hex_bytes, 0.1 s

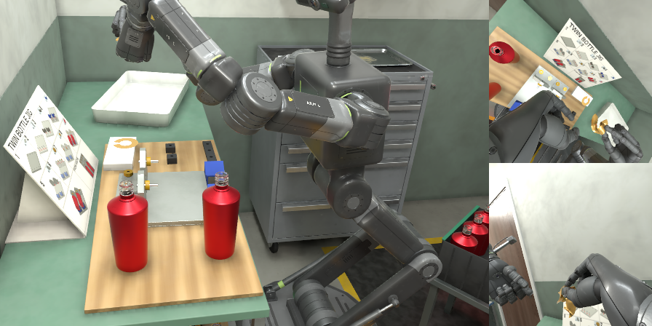R -295 305 1279, -7 38 -92, -86 -49 -14, 0, tips 15 39 124, 16 53 125, 6 44 72, -10 41 64, -21 39 58. L -253 301 1167, -10 29 95, 33 -90 30, 6, tips 15 -32 124, 16 -62 125, 6 -44 74, -10 -41 66, -21 -39 60. Base. Camera 762, 2 46 89, 100 -5 0

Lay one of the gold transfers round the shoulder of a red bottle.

7E880580384B729829FFF8008008008008008008008008008008008008008008007EE7DF81182A7EF8E3EFA800800800800800800800800800800800800800800800800800800
